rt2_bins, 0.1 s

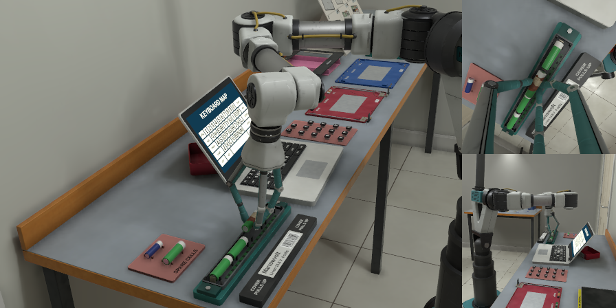R 542 -125 49, 8 -10 -99, -59 80 -12, 7, tips 0 -21 198, 3 3 198, -3 3 198. Base. Camera 1004 758 697, -38 -81 -44, -89 45 -5

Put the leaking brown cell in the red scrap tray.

0 132 122 135 128 128 128 182 128 128 128 128 128 128 128 128 128 128 128 128
